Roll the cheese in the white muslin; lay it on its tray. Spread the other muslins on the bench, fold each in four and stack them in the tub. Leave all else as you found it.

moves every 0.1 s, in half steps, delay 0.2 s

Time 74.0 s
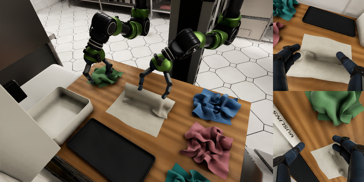C546 R448622393497600494579506561067t500457646i512541646m488542647e497604478 L507621365465569436410492542088t500553645i512448647m488448647e606607448

R495498516496504502500t500498500i500502500m500502500 L476518530455512507500
R496500514496504502500 L478524526457510508500m500499500
R496500514i500502500m500502500 L483528522460508507500
R498500511497502501500t500499500 L486528517466506504500
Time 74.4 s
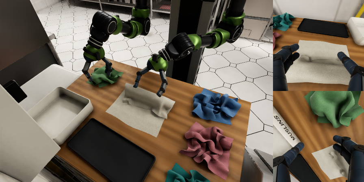C546 R447622396495600492580508559071t500455646i512543646m488543647e497605481 L503623370458551425413501550093t500556645i512445647m488445647e612606452

R499498509 L491524513473504504500
L495514508
R501498503 L498508506492502502500
hold
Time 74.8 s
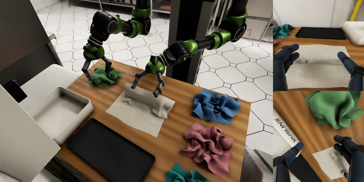C546 R446622397495599491581509558073t500454646i512545646m488545647e498605482 L500627373454534418415509552094t500556645i512445647m488445647e616606453

L501500503
hold
hold
L500500500
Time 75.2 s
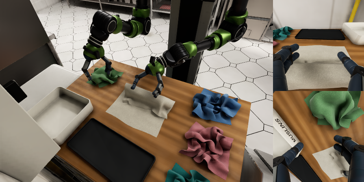C546 R446622397495599491581509558074t500454646i512545646m488545647e498605483 L500628374453531417415510552094t500556645i512445647m488445647e616606453

L500504500
L500508500
L501510498
L499514497
L499514497
L499516497
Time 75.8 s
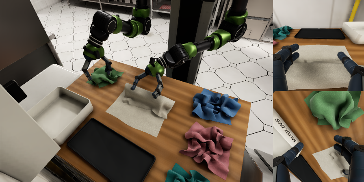C546 R446622397495599491581509558074t500454646i512545646m488545647e498605483 L499629373453531417415510552094t500556645i512445647m488445647e616606453

L499516497
L499516497
L498516499
L500512500
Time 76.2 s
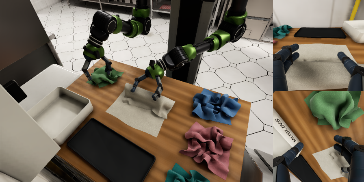C546 R446622397495599491581509558074t500454646i512545646m488545647e498605483 L499632372453531417415510552094t500556645i512445647m488445647e615606453

L500510500
hold
hold
hold
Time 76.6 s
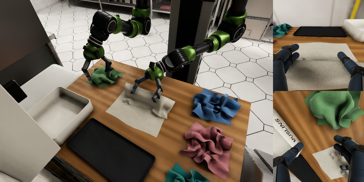C546 R446622397495599491581509558074t500454646i512545646m488545647e498605483 L499634372453531417415510552094t500556645i512445647m488445647e614606452

hold
L502498504
hold
L505496508
L506496509
L507496512
L507496512
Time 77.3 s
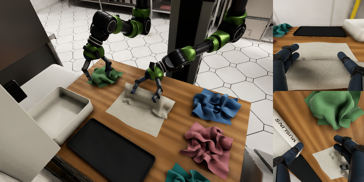C546 R446622397495599491581509558074t500454646i512545646m488545647e498605483 L499634372453531417415510552094t500556645i512445647m488445647e615606452

L505500510
L505504508
L502506504
hold
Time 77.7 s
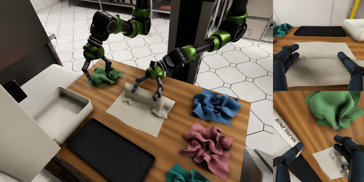C546 R446622397495599491581509558074t500454646i512545646m488545647e498605483 L500634374453531417415510552094t500556645i512445647m488445647e616606453

hold
Lt500501500
hold
L502504504
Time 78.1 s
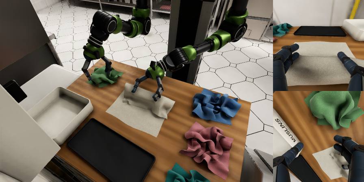C546 R446622397495599491581509558074t500454646i512545646m488545647e498605483 L500634374453531417415510552094t500556646i512445647m488445647e616606453

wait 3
L501504498
L497506493
L493506488m500499500
L490508482t500501500
L488508478
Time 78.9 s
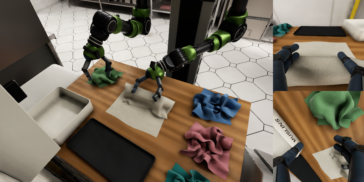C546 R446622397495599491581509558074t500454646i512545646m488545647e498605483 L499634374453530417415510552094t500556646i512445647m488445647e616606453

L487508475
L486508474
L485510471
L485510471
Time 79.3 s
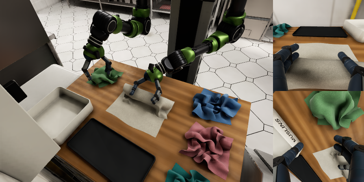C546 R446622397495599491581509558074t500454646i512545646m488545647e498605483 L497635370453531417415510552095t500557646i512445647m488444647e613606452

L485512471
L487512472
L487512472m500501500
L487512472
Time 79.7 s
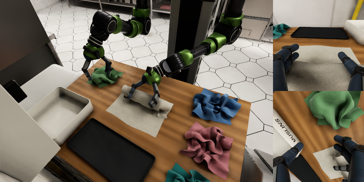C546 R446622397495599491581509558074t500454646i512545646m488545647e498605483 L495635365453531417415509552095t500557646i512445647m488444647e609607449

L487510472t500499500
L487508475
L489508476
L491506480t500499500
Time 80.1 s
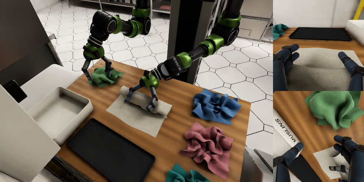C546 R446622397495599491581509558074t500454646i512545646m488545647e498605483 L492636361453531417415509552095t500557645i512445647m488445647e604607447

L494504484t500499500
L495502490
Lt500499500
hold
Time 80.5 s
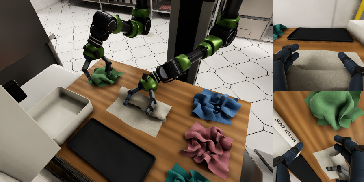C546 R446622397495599491581509558074t500454646i512545646m488545647e498605483 L491637358453531417415510552095t500557645i512445647m488445647e602607445

L502500501
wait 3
L499502497
L497504493
L494506487
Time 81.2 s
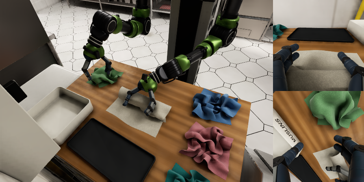C546 R446622397495599491581509558074t500454646i512545646m488545647e498605483 L490637357453531417415510552094t500556645i512445647m488445647e601607444

L490508482
L487510475
L485510471
L483510470
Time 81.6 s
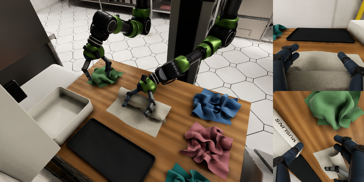C546 R446622398495599491581509558074t500454646i512545646m488545647e498605483 L489637355453531417415509552094t500556645i512445647m488445647e599607443

L483510470t500500501
L483510470
L483510470
L483510470
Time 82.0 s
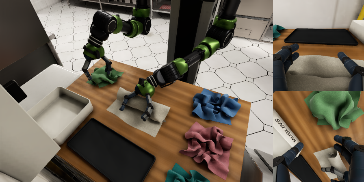C546 R446622398495599491581510558074t500454646i512545646m488545647e498605483 L487638351453532418415510552094t500556645i512445647m488445647e595607440

L485510471
L486510474
L487510475t500500499
L489508481
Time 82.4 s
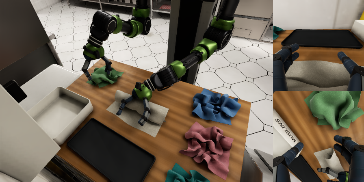C546 R446622398495599491581510558074t500454646i512545646m488545647e498605483 L484638346454533417415511552094t500556646i512445647m488444647e591606436

L493504486
L495504492
hold
hold
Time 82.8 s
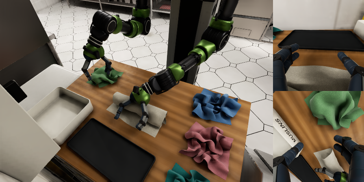C546 R446622397495599491581509558074t500454646i512545646m488545647e498605483 L482639342454533418415511552094t500556645i512445647m488445647e588605433

hold
hold
hold
hold
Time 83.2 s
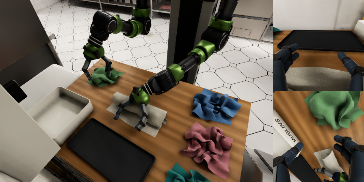C546 R446622398495599491581509558074t500454646i512545646m488545647e498605483 L481639341454533418415510552094t500556645i512445647m488445647e587605433

L501494503
L502484504
L505472510
L510460518
L519458534
L527466546
